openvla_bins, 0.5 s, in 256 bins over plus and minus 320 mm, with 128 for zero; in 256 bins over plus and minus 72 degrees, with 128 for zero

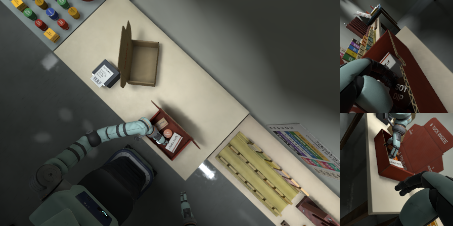R 71 457 1126, 0 -2 100, -11 -99 -2, 76, tips 13 -5 104, 18 84 106, 4 84 106. L -50 154 1270, 9 14 99, -82 -55 15, 46, tips 13 -6 105, 18 -66 106, 4 -63 106. Base. Camera 2084, 0 -8 -100

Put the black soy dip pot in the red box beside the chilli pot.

128 128 128 128 128 128 240 128 128 128 128 128 128 128 128 128 128 126 107 128 128 128 255 128 133 128 128 121 128 128 117 127 128 128 128
